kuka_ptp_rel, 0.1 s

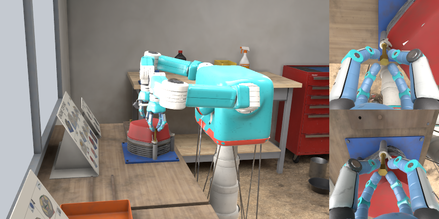R joints 90 54 -76 119 97 -85 -51, 381 -147 977, 0 0 -100, -69 72 0, 16, tips 0 -17 123, 17 0 123, 0 13 122, -15 0 123. L joints 92 38 -73 112 -84 88 51, 366 62 979, 0 0 -100, 74 -67 1, 22, tips 0 17 123, 18 0 123, 0 -18 123, -18 0 123. Torso joints 427. Base. Camera 600 1528 1469, -18 -95 -26, -98 17 3

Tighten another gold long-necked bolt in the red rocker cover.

R: PTP_REL {A1 -0.47, A2 -0.22, A3 0.63, A4 0.08, A5 -0.39, A6 -0.74, A7 -11.50}
R: GRIP(19.9)
R: SET_middle({middle_x 0.0, middle_y 0.7, middle_z 0.9})
L: PTP_REL {A1 0.25, A2 0.01, A3 -0.35, A4 -0.03, A5 0.10, A6 -0.27, A7 11.57}
L: GRIP(21.8)
